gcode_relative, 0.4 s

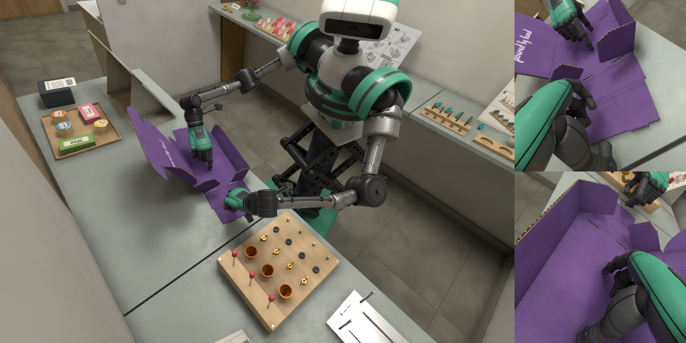R 562 -42 835, 1 0 -100, 1 100 0, 62, tips 15 -6 124, 15 99 125, 6 43 74, -10 40 66, -22 39 59. L 539 238 847, 1 -7 -100, -23 97 -7, 31, tips 16 -15 107, 16 -79 108, 7 -44 74, -10 -40 66, -21 -39 60. Base. Camera 779 671 1574, -37 -57 -73, -89 45 11

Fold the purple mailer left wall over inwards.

T1 G91 G1 X0.0 Y0.0 Z0.0 A0.0 B0.0 C0.0 S46.7
T1 M100 (index) 0.7 -1.2 0.6
T2 G91 G1 X-0.3 Y-1.0 Z-11.1 A0.0 B0.0 C0.0 S31.4
